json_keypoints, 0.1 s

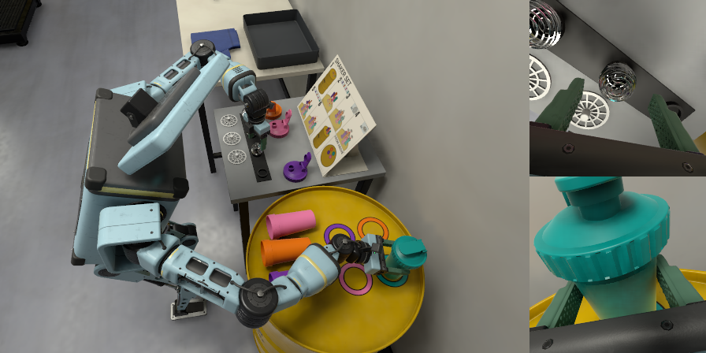R 795 -389 105, 94 -26 -23, -27 -96 -2, 74. L 462 205 79, 0 -1 -100, 42 -91 1, 72. Base. Camera 289 -697 1078, 13 58 -80, 98 -21 1
{"right": {"points": [682.2, -358.3, 132.5, 807.4, -343.8, 105.7, 782.4, -434.2, 104.0]}, "left": {"points": [461.4, 205.6, 198.6, 481.3, 163.0, 79.0, 442.5, 246.5, 78.2]}, "base": [0.0, 0.0, 0.000]}

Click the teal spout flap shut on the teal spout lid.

{"right": {"points": [681.6, -355.8, 128.4, 805.6, -346.3, 101.9, 783.1, -427.6, 101.6]}, "left": {"points": [461.2, 205.7, 198.7, 481.2, 163.1, 79.1, 442.4, 246.6, 78.3]}}
